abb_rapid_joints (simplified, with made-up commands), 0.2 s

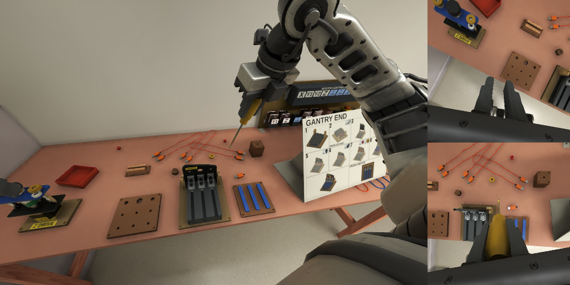R joints 84 61 -48 127 -91 111 -119, 386 -251 359, 37 0 -93, -1 -100 0, 25. L joints 73 63 -47 131 -98 105 -120, 389 250 311, 37 -1 -93, 0 -100 1, 18. Torso joints 473. Base. Camera 119 -34 535, 70 -31 -64, -41 -91 0
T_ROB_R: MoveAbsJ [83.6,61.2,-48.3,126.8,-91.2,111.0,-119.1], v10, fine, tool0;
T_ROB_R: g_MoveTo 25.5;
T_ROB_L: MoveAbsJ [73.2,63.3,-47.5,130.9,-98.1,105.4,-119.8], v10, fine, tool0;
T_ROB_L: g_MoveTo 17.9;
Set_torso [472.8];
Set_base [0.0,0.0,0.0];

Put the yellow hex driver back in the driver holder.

T_ROB_R: MoveAbsJ [83.7,61.2,-48.2,127.0,-91.1,111.1,-118.9], v300, fine, tool0;
T_ROB_R: g_MoveTo 15.5;
T_ROB_L: MoveAbsJ [73.2,63.5,-47.4,131.2,-98.0,105.4,-119.7], v500, fine, tool0;
Set_base [51.9,-2.8,-5.6];
